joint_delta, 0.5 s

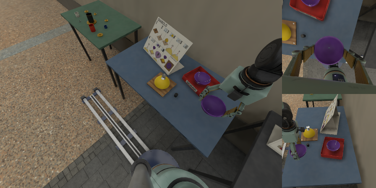R joints -20 20 140 -1 20 -161, 472 156 209, 1 0 -100, 2 -100 0, 125. Torso joints 147. Camera 24 257 758, 33 36 -87, 73 -68 0

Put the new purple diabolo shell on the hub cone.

R383522422513560603489
